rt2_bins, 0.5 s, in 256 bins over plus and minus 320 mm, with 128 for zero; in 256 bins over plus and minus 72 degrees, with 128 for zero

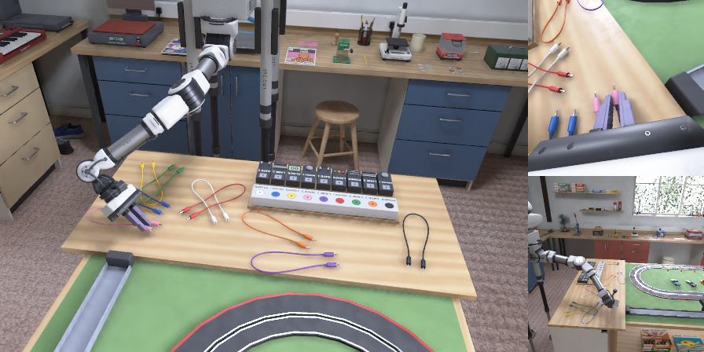R 873 -85 30, 14 70 -70, 98 -21 -1, 12. Base. Camera 1734 401 890, -80 -12 -58, -16 99 2

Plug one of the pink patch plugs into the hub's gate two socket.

0 126 122 160 126 129 110 255 128 128 128
